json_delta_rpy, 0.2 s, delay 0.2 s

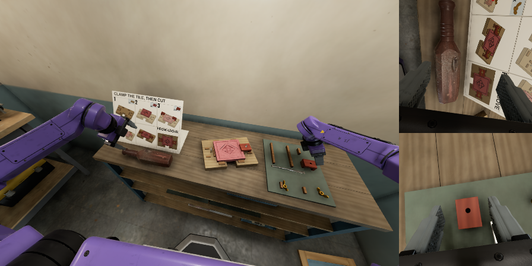R 558 -499 101, -5 -57 -82, -100 8 0, 63. L 470 382 205, 39 1 -92, 90 -21 38, 94. Base. Camera 129 11 649, 67 10 -73, 14 -99 0

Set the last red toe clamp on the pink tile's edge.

{}
